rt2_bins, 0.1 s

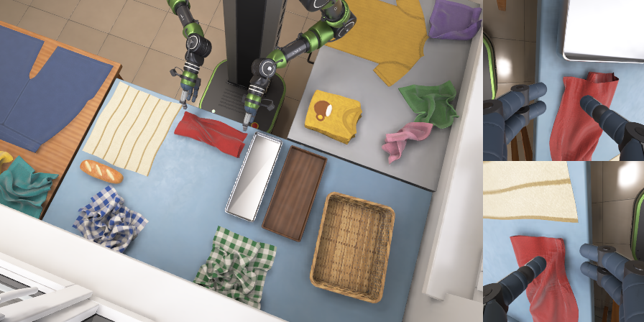R 353 -118 57, 46 0 -89, -89 2 -46, 38, tips 0 -28 146, 12 27 146, -12 27 147. L 353 146 57, 45 0 -89, 89 2 45, 38, tips 0 28 145, 12 -27 147, -12 -27 146. Base. Camera 784 273 1268, -22 -7 -97, -36 93 1

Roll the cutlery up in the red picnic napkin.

0 127 127 130 128 129 127 174 128 128 128 128 128 128 128 128 128 128 127 130 128 131 127 174 128 128 128 128 128 128 128 128 128 128 128 128
